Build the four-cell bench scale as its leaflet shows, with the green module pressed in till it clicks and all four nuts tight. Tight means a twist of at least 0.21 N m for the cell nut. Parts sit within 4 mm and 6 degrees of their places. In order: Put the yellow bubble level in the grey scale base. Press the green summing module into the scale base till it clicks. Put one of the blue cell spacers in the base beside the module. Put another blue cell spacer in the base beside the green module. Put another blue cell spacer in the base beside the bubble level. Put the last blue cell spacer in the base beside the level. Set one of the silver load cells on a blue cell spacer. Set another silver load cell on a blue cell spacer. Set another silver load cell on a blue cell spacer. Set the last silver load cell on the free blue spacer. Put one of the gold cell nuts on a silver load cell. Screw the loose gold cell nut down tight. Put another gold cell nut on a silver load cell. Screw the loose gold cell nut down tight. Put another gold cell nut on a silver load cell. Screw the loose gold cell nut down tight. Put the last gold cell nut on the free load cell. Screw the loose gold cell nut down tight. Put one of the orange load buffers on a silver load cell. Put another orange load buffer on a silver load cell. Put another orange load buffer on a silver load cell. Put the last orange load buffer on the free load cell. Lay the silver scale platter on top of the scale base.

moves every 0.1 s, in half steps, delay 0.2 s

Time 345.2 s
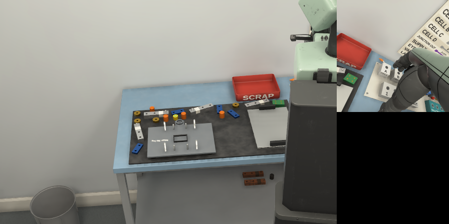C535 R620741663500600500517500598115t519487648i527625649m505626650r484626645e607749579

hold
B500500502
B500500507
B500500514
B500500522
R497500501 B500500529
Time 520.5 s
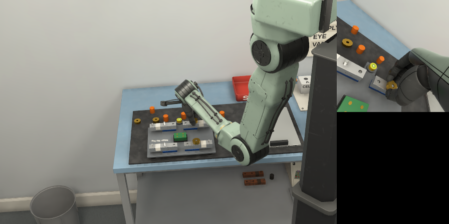C535 R500784641509599504515494599018t516537648i530570649m509577651r487550569e544738537

R504498497498506499500t509528490
hold
hold
R503498499500516500500
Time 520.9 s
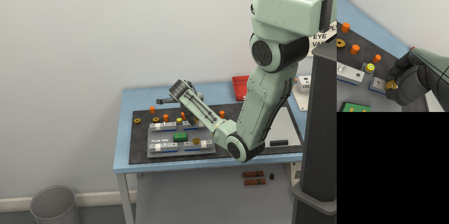C535 R500783641511599503525495597017t517537648i531570649m507577651r486552568e541737540

R503498499500532500500
R502498501498536499500t510528490
R502498501498534499500
R503498499498522499500
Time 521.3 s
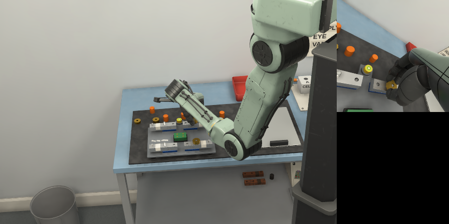C535 R500783641511599502539494592017t515537648i531570649m507577651r486552568e539736542

R504498497498510499500t512528490m500480491
hold
hold
R503498499500516500500t513528490
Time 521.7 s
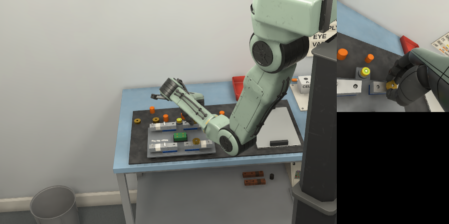C535 R500783641511599500550495586017t515537648i532570649m507577651r486552568e535734545

R503498499500532500500
R503500499498538499500
R503498499498536499500t514528489i497489496
R504498497498524499500
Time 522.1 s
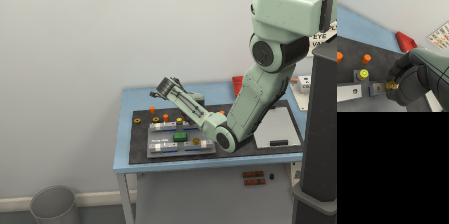C535 R500783641511599499562494578017t515537648i532570649m507577651r486552568e533733548

hold
Rt500523492i497490496m500477489
hold
Rt499517494i498492497m500482492
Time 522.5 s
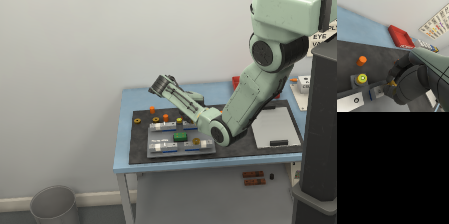C535 R500783642511599497572494569011t527542647i531568648m507577651r486552568e529730552

Rt500506498i499497499m500494498
Rt501500499i500501500m499500500
Rt501500500m500501500
Rt500499500i500501500
Rm500500499
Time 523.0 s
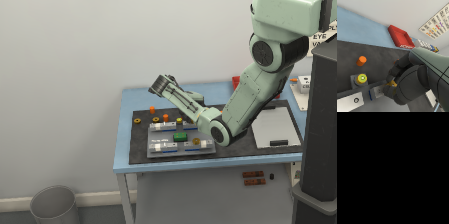C535 R500783642511599497572494569015t527540647i532570649m506579652r486552568e529730552

Rt500497499i499502499m500502499
Rt497492500i500509500m500505499r500498503
Rt495487501i500515500m501508499r501497507
Rt494491501i499515500m501505499r501497508
Rt495495501i499508500r500499507
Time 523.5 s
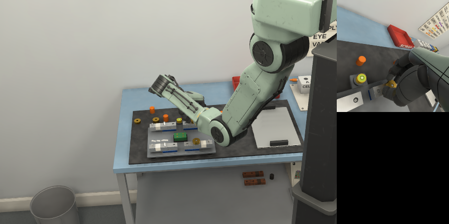C535 R500783641511599497572494569023t527536647i532575649m507582651r486551568e529730552

Rt497499501i499500501m501499500r500500505
Rr500500503
Rr500500502
R500500500
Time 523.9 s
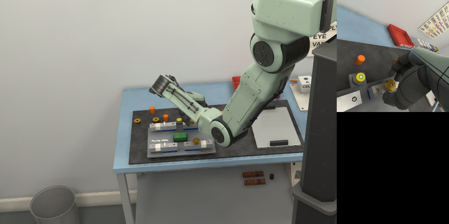C535 R500783641511599496572494569041t520527648i531588649m508586650r486549578e529730552

hold
hold
R500498500499490502500
R500498500499478502500
R501498498500458500500
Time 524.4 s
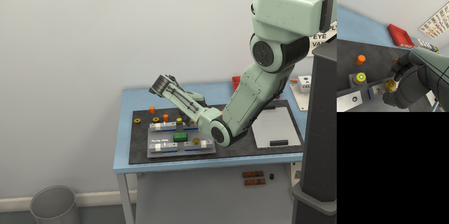C535 R500783641511599496571495570039t520527649i531585650m508586650r486549580e529730552

R499498497502440501500
R500500496502432501500
R502500496502430501500
R503500499501432507500
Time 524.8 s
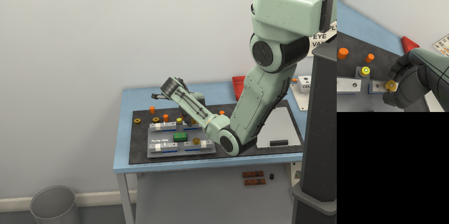C535 R500783641512599500542495591039t520527649i531585650m508586650r486549580e536734545

R503500499501436512500
R505500498501440512500
R504500500499444511500
R502500501499450511500
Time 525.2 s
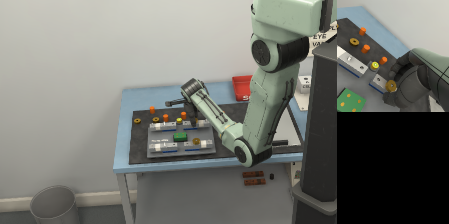C535 R500783641506600505493496600039t520527649i531585650m508586650r486549580e546738536

R502502501499462511500
R502504501498474508500
R500502500498486504500
hold
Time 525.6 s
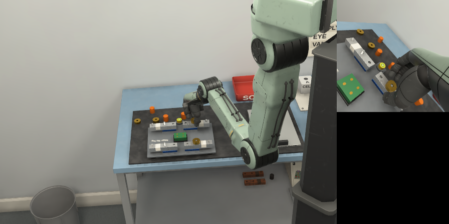C535 R501783641498600505462495593039t520527649i531585650m508586650r486549580e551739533

hold
Rt500502500i500498500m500498500
Rt500505500i500495500m500495500
Ri500495500m500495500
Rt499505500i500495500m500495500
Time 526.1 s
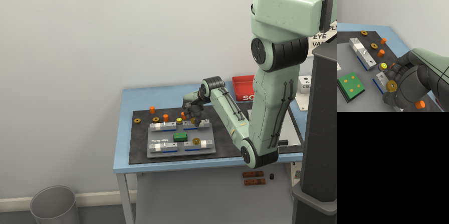C535 R501784641497600504457495590038t520527649i531585650m508585650r486549580e551739534

Rt499504500i500495500m500495500
Rt500504500i500495500m500495500
Rt500504500i500495500m500495500
Rt500499500i500495500m500500499
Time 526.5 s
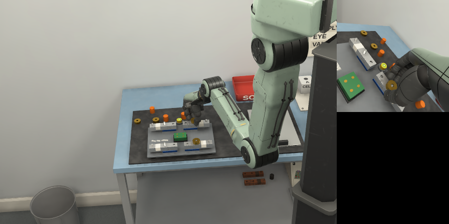C535 R501784641497600504457495590026t519533649i531578650m508579650r486549580e551739534

Ri500495500
Ri500494500
Rt501509498i499497499m500495499
Rt502519495i498493497m499491497r500500497
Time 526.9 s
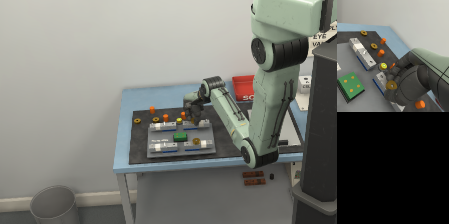C535 R501784641497600504457495590023t519533649i531573650m508578650r486549580e551739534

Rt502520494i498492496m499490497
Rt502522493i498490496m499489496r500500496
R502498501500504500500t502524492i498488495m500488495r500500497
R500500500502516496500t503527491i498487495m500486494r500500497
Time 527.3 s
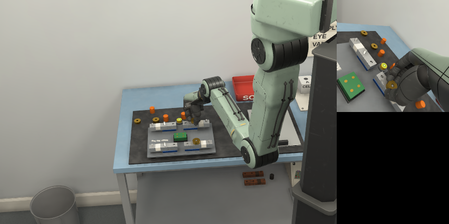C535 R501784641497600504457495590019t519536648i531571650m508577650r486549577e551739534

R500500500503528495500t503530490i498486495m499485494r500500497
R500500500502540492500t504531488m499484493r500501497
R497500501500550491500t505528490i497488496m499484494r500501497
R497500501502552490500t506526491i497489496m500485494r500501497
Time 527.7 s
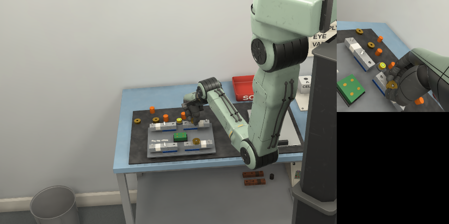C535 R500784641499600505467495594018t518537648i531570649m508577650r486549573e551739533

R499500502502544492500t508521494i498492497m499487495r500501497
R502500501501536494500t512525492i498491497m499485494r500501497
R504498502500522496500t514528490i498491496m499482492r500501498
Rt515531488i497490496m499481491r500501499
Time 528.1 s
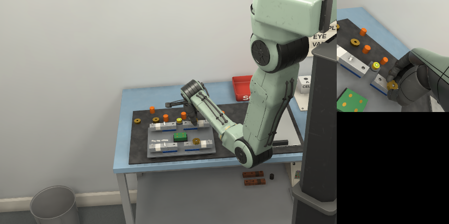C535 R500784641507600505502495600017t511537648i531568649m508578650r486550569e546738536

Rt515532488
Rt505530489i497490497m499479491
R507498499498502499500t501528490
R506498501499516497500
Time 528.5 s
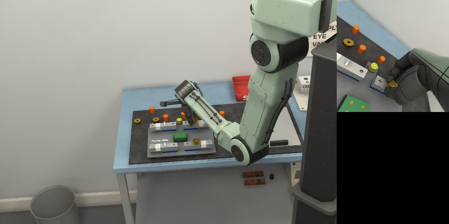C535 R499784641509600504511495599013t523540647i531567648m508578650r486551567e544738537

R506500501500530496500m498478490
R506500501499536497500
R509498500498536499500
R512498499499524497500
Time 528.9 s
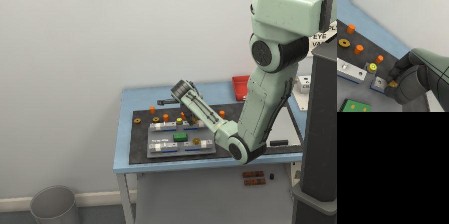C535 R499784641510599503522495597013t521540648i531566649m508578651r486552567e542737539

Rt505529488i499494497m499476489
hold
hold
Rt502515495i499498499m501487495
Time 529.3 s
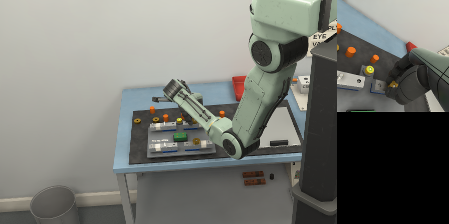C535 R499784641511599501537494593013t519539648i530564648m507579651r486552567e538735543

Rt499500500i499500500m501500500
Rt500499500
Ri499501500m499500500
Rt501500500m499500500
Rt500499500i500501500m500501500
